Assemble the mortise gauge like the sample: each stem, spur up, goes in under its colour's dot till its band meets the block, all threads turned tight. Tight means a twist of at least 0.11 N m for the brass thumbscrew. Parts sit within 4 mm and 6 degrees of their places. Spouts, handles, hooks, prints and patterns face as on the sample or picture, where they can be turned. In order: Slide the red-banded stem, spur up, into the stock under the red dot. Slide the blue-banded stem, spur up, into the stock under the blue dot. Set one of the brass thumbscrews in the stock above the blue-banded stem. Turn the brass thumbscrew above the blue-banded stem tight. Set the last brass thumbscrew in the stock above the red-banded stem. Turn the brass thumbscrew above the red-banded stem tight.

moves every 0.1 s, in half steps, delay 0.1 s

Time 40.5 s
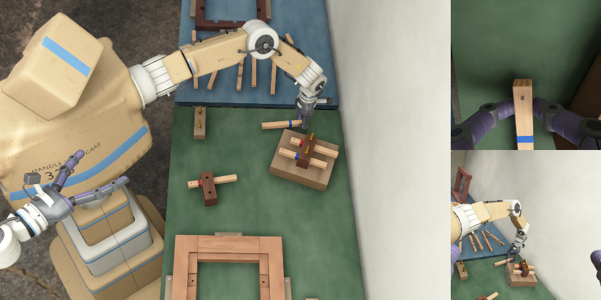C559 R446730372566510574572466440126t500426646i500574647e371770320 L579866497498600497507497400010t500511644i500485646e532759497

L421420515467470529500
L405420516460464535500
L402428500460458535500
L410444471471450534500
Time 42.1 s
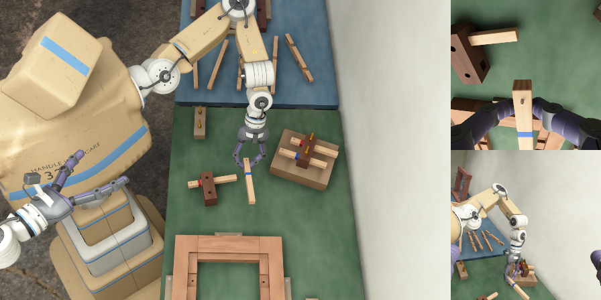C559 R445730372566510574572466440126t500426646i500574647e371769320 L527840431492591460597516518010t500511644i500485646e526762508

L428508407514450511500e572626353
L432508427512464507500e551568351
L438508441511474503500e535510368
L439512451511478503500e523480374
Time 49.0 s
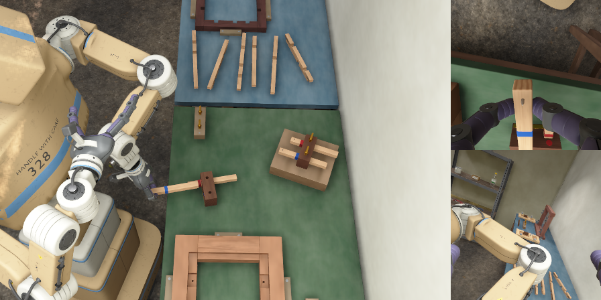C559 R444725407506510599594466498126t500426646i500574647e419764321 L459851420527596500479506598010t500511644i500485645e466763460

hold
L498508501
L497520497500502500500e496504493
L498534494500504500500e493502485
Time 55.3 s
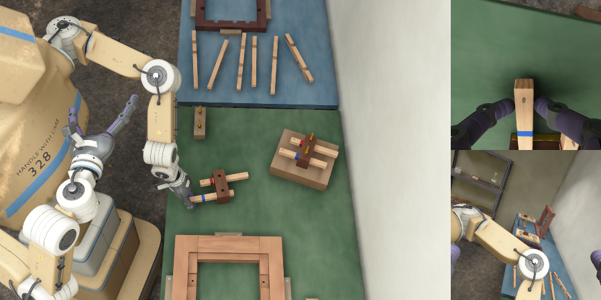C559 R444725407506510599594466498126t500426646i500574647e419764321 L487870423529596501480505598019t500517646i500482646e467769464

Lt500503500i500499500
hold
Lt500496500i500504500
hold
Lt500496500
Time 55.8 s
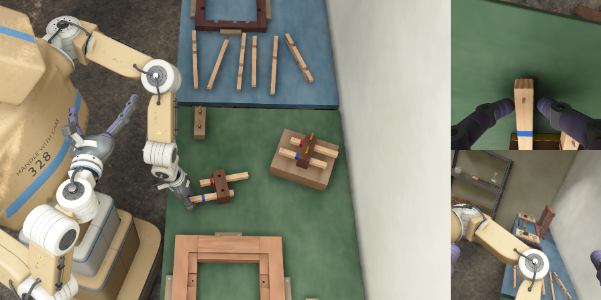C559 R444725407506510599594466498126t500426646i500574647e419764321 L487870423529596501480505598018t500517646i500483646e467769464

Lt500496500i500504500
Lt500498499i500504499
Lt500494497i500511496
Lt500489495i500518492
L501498504t500488495
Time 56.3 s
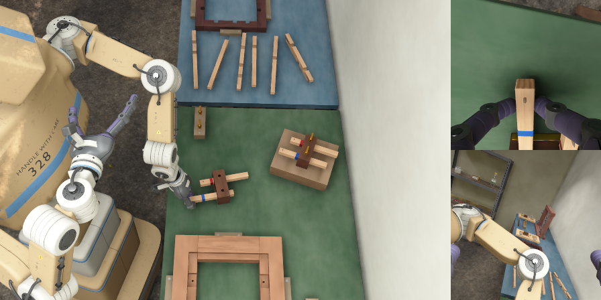C559 R444725407506510599594466498126t500426646i500574647e419764321 L487870423529596501480505598013t500515645i500485646e467769464

L506498505t500488495i500517492
L514496506
L521496506i500517493
L523496508
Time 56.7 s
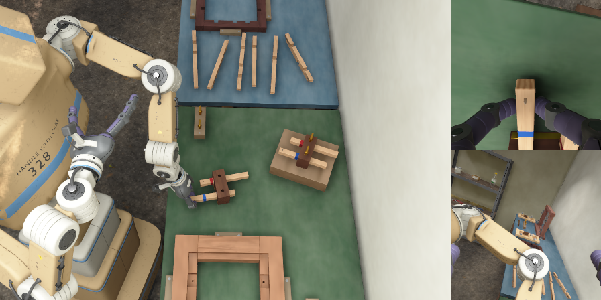C559 R444725407506510599594466498126t500426646i500574647e419764321 L489870423529596501480505598012t500514645i500486646e468769464

L523498508
L523496508e503510510
L523496506500500500500e502516508
L516498506
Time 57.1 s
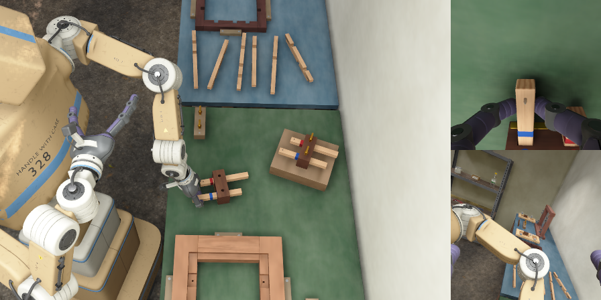C559 R444724407506510599594466498126t500426646i500574647e419764321 L495870424529596502480505598012t500514645i500486646e468770466

L510498505
hold
hold
hold
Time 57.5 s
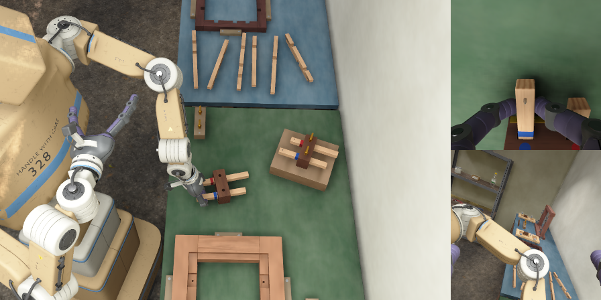C559 R444724407506510599594466498126t500426646i500574647e419764321 L497870425529596502480504598012t500514645i500486646e469771467

L498496501500498500500t500482492i500526487
L500496500499496502500t500479489i500530483
L500496500499496504500t500479489i500531483
L502496499499494504500
L502496499t500479490
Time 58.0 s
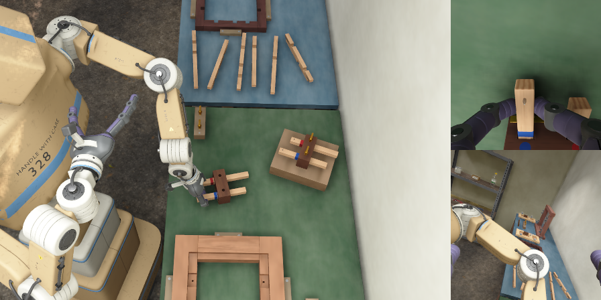C559 R444725407506510599594466498126t500426646i500574647e419764321 L497869424527596502477504597011t500513645i500486646e468771466

L501496502498498501500
hold
hold
hold
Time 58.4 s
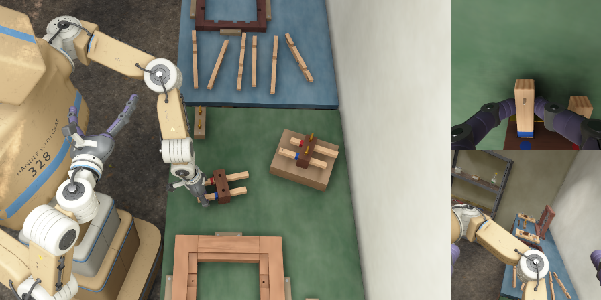C559 R444725407506510599594466498126t500426646i500574647e419764321 L498869424526597502475505597011t500513645i500486646e468771466

hold
R501514504499504502500t500512500i500488500e492508488 Lt500489496i500517493
R506534507497508505500e490518482 Lt500500499i500501500
R514562511494516508500t500510499i500490499e489536485 L498496501t500502500i500498500
R521586515491522511500t500506499i500497499 L498494501t500504500i500496500
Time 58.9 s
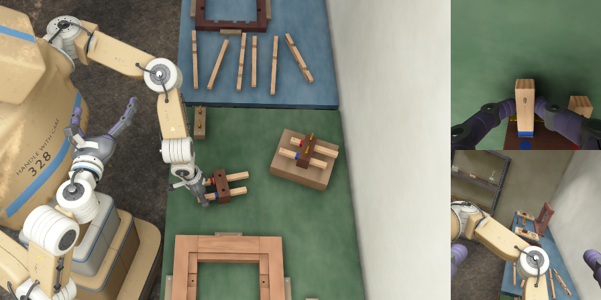C559 R446730407510511599595468494109t500437646i500562647e417768318 L498869424526596502475505597014t500515645i500485646e468771466

R526602517489524514500t500504500i500496500 L498486501500498500500t500503500
R528608517490528516500t500504502i500486502 L495476506498496501500
R526612517492528515500t500499500i500498500 L491464526497486503500t500502500i500498500
R524608518491528513500t500505501i500489501e489566512 L486458550493472506500t500502500i500498500
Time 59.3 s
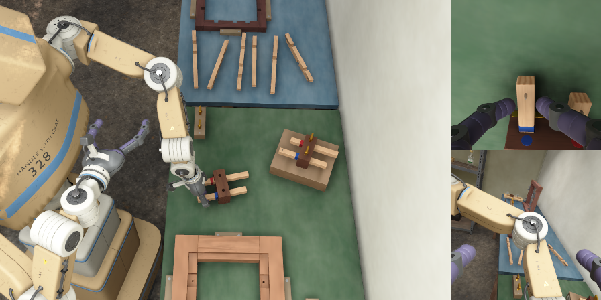C559 R451749410524519595595476481098t500442647i500556647e415778317 L498867424526597502474505596020t500518645i500482646e469769467

R527610519492530515500t500500499i500505499e496578535 L479462582488456510500
R527610521492530515500e496584547 L474470608487442512500t500502501
R529610520493530512500e481570529 L471474624488434514500
R529608519493530512500e473558514 L469474624488430516500i500499500
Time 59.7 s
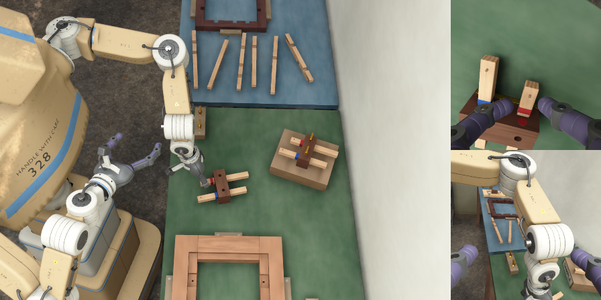C559 R458773413541526587591484462095t500443646i500555647e413794323 L494860439520598501447510584024t500520646i500480646e474765484

R527610515495532512500e470562519 L467474625490428516500
R526612515495532512500e465574538 L469476624493430517500
R527612515495532512500e457584553 L469476620494432516500
R528608517497532511500e445586560 L471478611496438514500
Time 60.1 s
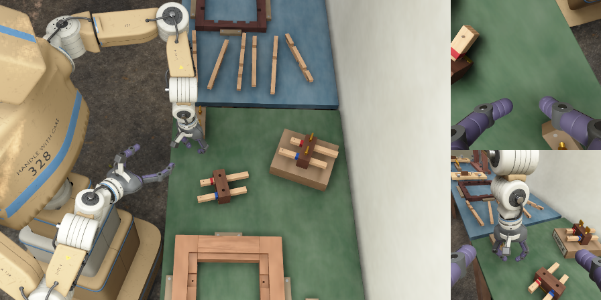C559 R465800417558534574581491441099t500442646i500558647e404813331 L487854468508600500410507542026t500522646i500479646e471762518

R528610517498532509500e432586565 L477482584497452511500
R529610514498532509500e422580565 L485488553498468509500
R531612512498534509500e417568565 L491492526502484506500
R531610512500534506500e427552562
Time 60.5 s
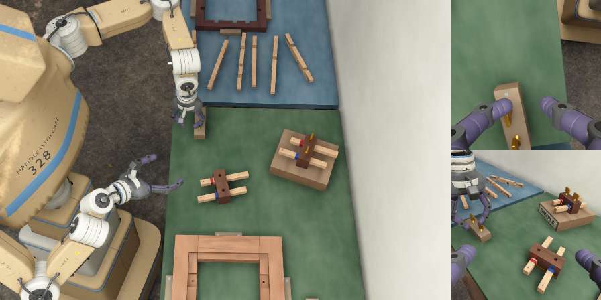C559 R472823420569540560566496425099t500442646i500558647e389829345 L483852484500600499401501512026t500522646i500479646e465762530

R529612512500534506500e444536557
R528612510499536504500e465522557
R528608510499534502500e483512562
R528598508499532502500e496504564
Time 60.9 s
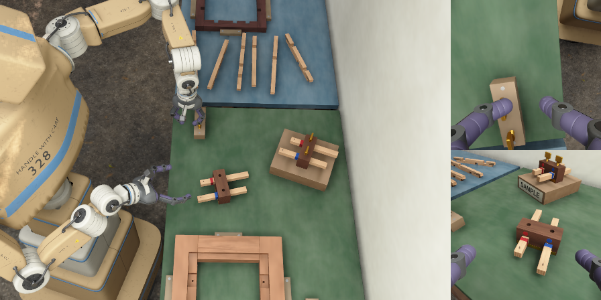C559 R479847423579545542547500412099t500442646i500558647e381834357 L483851484500600500401500512026t500522646i500479646e465762530

R521572506500526500500e504500553
R515548502499518498500
R508520498
R501504498500504500500
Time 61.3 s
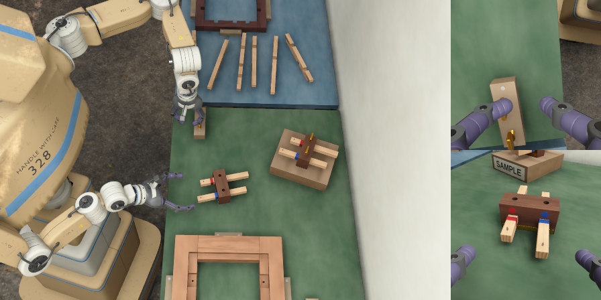C559 R483862425584545530534500406099t500442646i500558647e381834365 L483851484500600500401500512026t500522646i500479646e465762529

R499498498500502500500
hold
hold
hold
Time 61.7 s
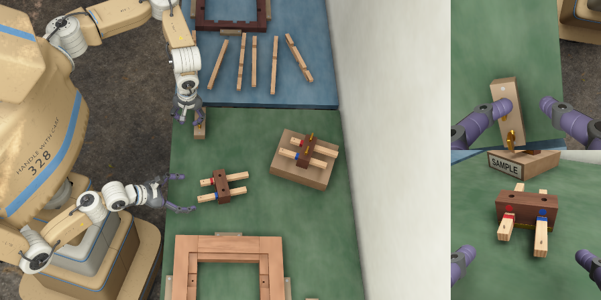C559 R483862425584546529533500406099t500442646i500558647e381834365 L483851484500600500401500512026t500522646i500479646e465762529

R497494497 L497496497
hold
R498494499
hold
hold
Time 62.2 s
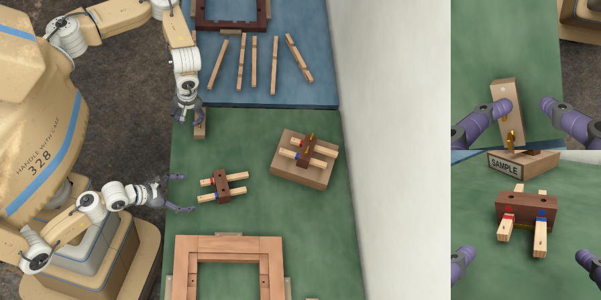C559 R483861424584546529533500405099t500442646i500558647e381834365 L483851484500600500401500512026t500522646i500479646e466762529

hold
B503500503
B511499512
B522499522
B530499529
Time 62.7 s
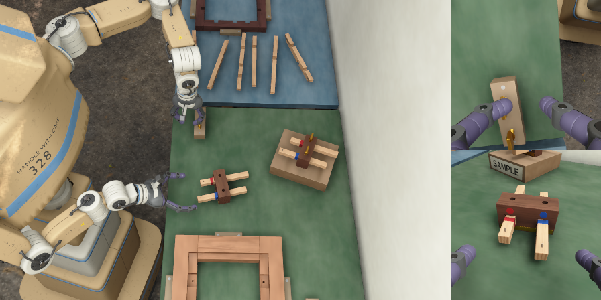C559 R485861426584545531535500406099t500442646i500558647e388834364 L484851486500600500400500510026t500522646i500479646e467762530

R501500498 B532500531
L498498499 B528500527
B520500519
hold
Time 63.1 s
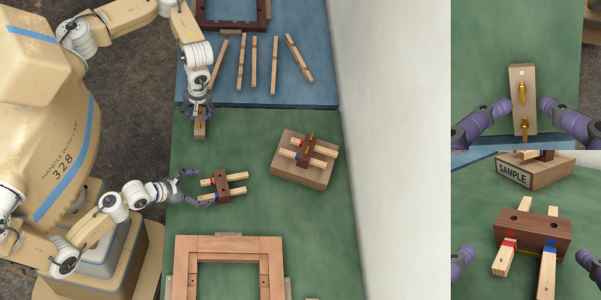C559 R498862431581546538542500409099t500442646i500558647e403834361 L492852490499600500400499501026t500522646i500479646e469762534

hold
hold
hold
hold
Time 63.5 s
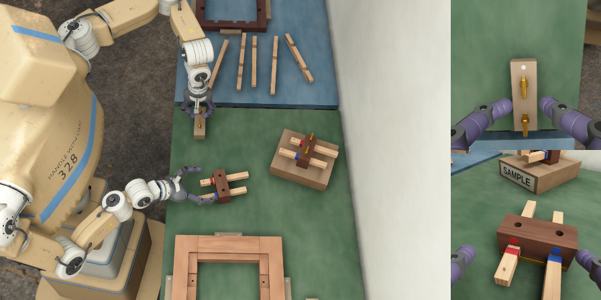C559 R498861432580545538543500410099t500442646i500558647e404834361 L491851491500600500400500501026t500522646i500479646e469762534

hold
hold
hold
hold
